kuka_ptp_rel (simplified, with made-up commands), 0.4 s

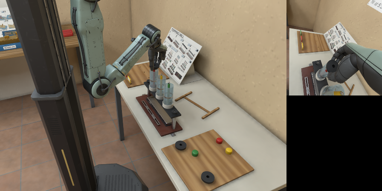R joints -34 -8 132 19 -91 -21, 344 283 278, -5 3 -100, 46 89 1, 48, tips 19 22 148, 31 89 150, 8 89 150, -13 52 68. Torso joints 799. Base. Camera 232 -888 898, 3 82 -58, 100 -5 -2

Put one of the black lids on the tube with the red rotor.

PTP_REL {A1 -0.01, A2 -0.37, A3 -0.59, A4 0.00, A5 0.90, A6 -0.29}
GRIP(32.7)
